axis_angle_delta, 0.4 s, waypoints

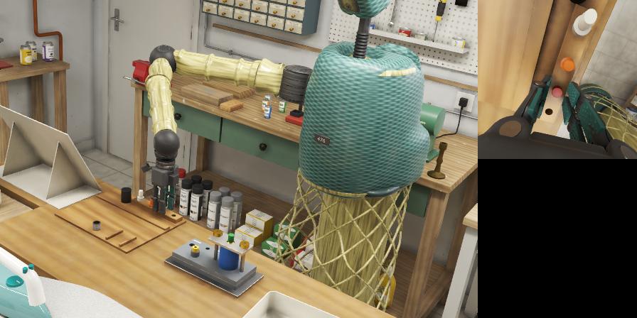R 604 -333 44, 0 -1 -100, -99 -14 0, 31. Camera 1878 1053 1042, -70 -59 -39, -67 74 9

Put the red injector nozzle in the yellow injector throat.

position: 0.0 0.0 0.0; rotation: 0.49 -0.64 -0.59 0.4; gripper: 1.0
